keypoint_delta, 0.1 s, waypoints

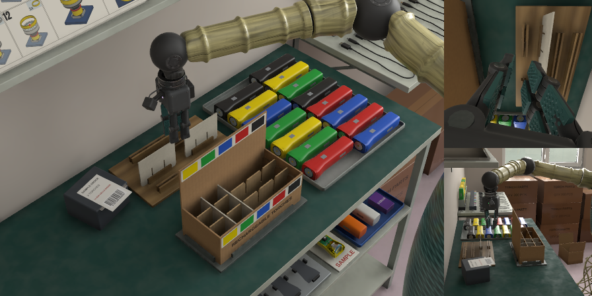R -121 1112 1231, 1 100 -2, -47 2 88, 22. Base. Camera 2108, -1 69 72, 100 1 0

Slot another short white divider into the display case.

R459555539508501509489500495 B500500500
